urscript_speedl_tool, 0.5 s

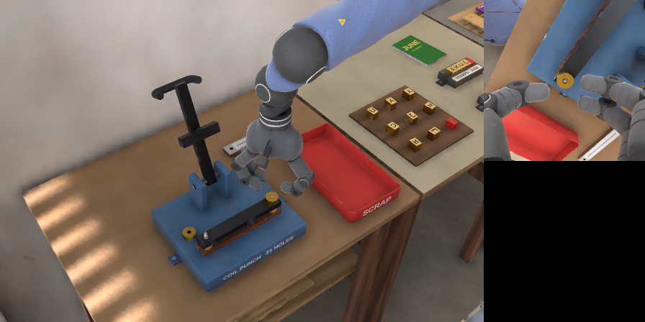R 57 854 778, 0 100 -1, -92 1 39, 36, tips 0 -30 158, 15 29 160, -15 28 161. Camera 1779, -1 71 71, 100 1 0

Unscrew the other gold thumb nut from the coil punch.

speedl(in_tool([-0.004, -0.001, 0.071, 0.00, 0.00, 0.00]), a=5)
rq_move(210)
set_thumb([0.000, 0.015, 0.000])
set_index([0.000, -0.016, 0.000])
set_middle([0.000, -0.016, -0.001])
